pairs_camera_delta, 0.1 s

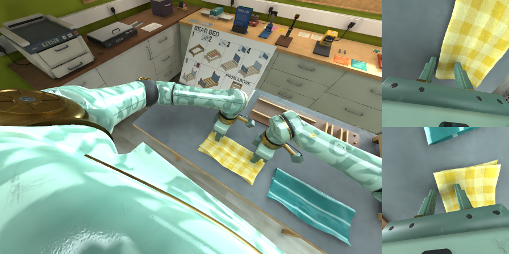R 266 118 552, -1 57 82, -59 66 -47, 40. L 132 36 607, -3 57 82, -57 67 -48, 40. Base. Head 37 56. Camera 544, 0 -56 -83

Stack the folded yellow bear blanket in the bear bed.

R: position x=+0 y=+1 z=+2 | L: position x=-1 y=+1 z=+1 | base forward=+0 left=+0 turn_left=+0.0
